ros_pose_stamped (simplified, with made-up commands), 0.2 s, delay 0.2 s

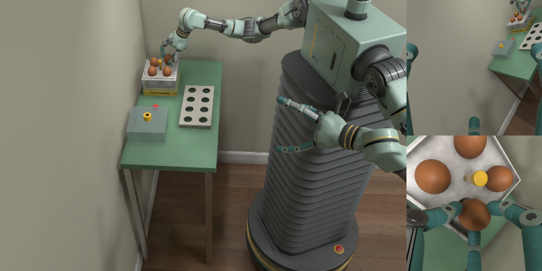R 462 -626 139, 37 -25 -89, -11 -97 22, 35, tips 0 -25 147, 23 13 147, -22 13 146. L 366 248 483, 51 -83 -21, -86 -48 -17, 142, tips 0 82 147, 71 -41 147, -71 -41 147. Base. Camera 836 913 1217, -23 -67 -71, -94 34 -1
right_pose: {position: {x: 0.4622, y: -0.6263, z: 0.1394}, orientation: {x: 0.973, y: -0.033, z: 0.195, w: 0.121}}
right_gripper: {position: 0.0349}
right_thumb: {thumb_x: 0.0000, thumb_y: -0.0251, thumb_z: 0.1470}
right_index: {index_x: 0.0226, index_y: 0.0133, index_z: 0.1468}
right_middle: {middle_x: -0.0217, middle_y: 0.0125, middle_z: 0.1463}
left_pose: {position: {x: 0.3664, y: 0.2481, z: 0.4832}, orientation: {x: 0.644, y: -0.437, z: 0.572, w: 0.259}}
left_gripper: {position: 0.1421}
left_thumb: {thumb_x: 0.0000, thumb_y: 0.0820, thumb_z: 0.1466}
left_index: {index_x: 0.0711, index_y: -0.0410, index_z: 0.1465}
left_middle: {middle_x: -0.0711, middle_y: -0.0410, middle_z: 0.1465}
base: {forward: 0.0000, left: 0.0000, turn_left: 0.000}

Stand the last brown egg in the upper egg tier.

right_pose: {position: {x: 0.4616, y: -0.6262, z: 0.1227}, orientation: {x: 0.968, y: -0.039, z: 0.224, w: 0.111}}
right_gripper: {position: 0.0196}
right_thumb: {thumb_x: 0.0000, thumb_y: -0.0179, thumb_z: 0.1446}
right_index: {index_x: 0.0146, index_y: 0.0082, index_z: 0.1437}
right_middle: {middle_x: -0.0145, middle_y: 0.0085, middle_z: 0.1433}
left_pose: {position: {x: 0.3661, y: 0.2480, z: 0.4833}, orientation: {x: 0.644, y: -0.437, z: 0.572, w: 0.258}}
base: {forward: -0.0001, left: -0.0001, turn_left: 0.000}
